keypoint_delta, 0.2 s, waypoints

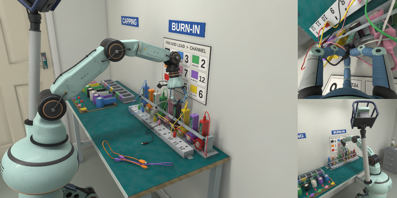R 160 512 1227, 14 95 -27, 52 15 84, 13, tips 0 -14 132, 14 8 130, -12 7 132. Base. Camera 683, 0 37 93, 100 1 0

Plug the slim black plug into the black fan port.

R505497501492507521478502500t500505498i497499499m506495497 B500500500
